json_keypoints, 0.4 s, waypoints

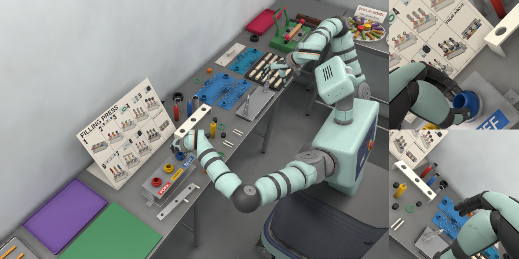R 405 10 344, 0 0 -100, 100 0 0, 81, tips 13 -10 103, 18 89 104, 3 90 105. L 598 394 111, 0 -3 -100, -100 0 1, 21, tips 13 -23 104, 18 -56 105, 3 -56 105. Base. Camera 60 1016 1181, 40 -53 -75, -80 -60 0
{"right": {"points": [405.3, 10.6, 464.2, 354.7, 10.4, 344.3, 455.3, 10.5, 344.1], "thumb": [12.6, -10.3, 103.3], "index": [17.8, 89.0, 104.3], "middle": [3.4, 89.6, 105.3]}, "left": {"points": [598.2, 398.4, 231.3, 577.3, 394.4, 111.5, 617.9, 394.5, 111.3], "thumb": [12.8, -22.6, 104.1], "index": [18.1, -56.0, 105.5], "middle": [3.1, -55.6, 105.2]}, "base": [0.0, 0.0, 0.000]}

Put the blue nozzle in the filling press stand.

{"right": {"points": [405.3, 10.8, 464.2, 354.7, 10.7, 344.3, 455.3, 10.7, 344.0]}, "left": {"points": [598.5, 398.7, 231.2, 576.7, 395.4, 111.4, 618.7, 393.7, 111.1], "thumb": [12.9, -21.5, 103.9], "index": [18.3, -57.6, 105.5], "middle": [3.1, -56.9, 105.1]}}
